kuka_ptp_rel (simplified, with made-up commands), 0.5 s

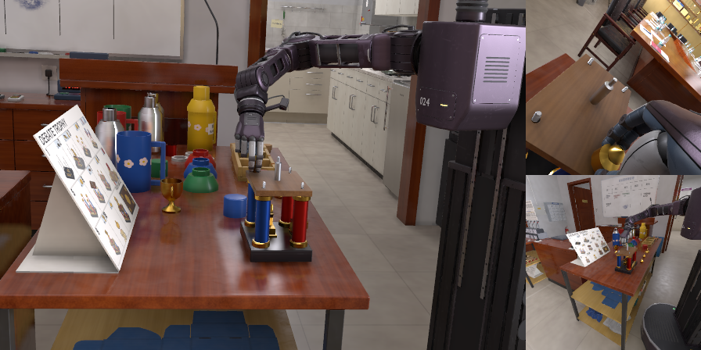R joints 84 67 -100 108 102 -44 -33, 451 -194 929, 0 -1 -100, 41 91 -1, 18, tips 12 24 104, 20 55 105, 5 53 104, -8 33 52, -17 33 47. Torso joints 683. Base. Camera 1051 1065 1245, -43 -87 -23, -90 43 5

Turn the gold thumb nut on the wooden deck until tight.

PTP_REL {A1 -6.73, A2 0.41, A3 5.96, A4 16.51, A5 -52.06, A6 -14.68, A7 82.95}
GRIP(2.7)
SET_thumb({thumb_x 0.3, thumb_y 1.2, thumb_z -0.1})
SET_index({index_x -0.2, index_y -1.1, index_z -0.7})
SET_middle({middle_x 0.1, middle_y -1.1, middle_z 0.0})
SET_ring({ring_x -0.1, ring_y 0.8, ring_z -3.3})
SET_little({little_x -0.9, little_y 1.2, little_z -2.9})
SET_torso({t1 -1.9})
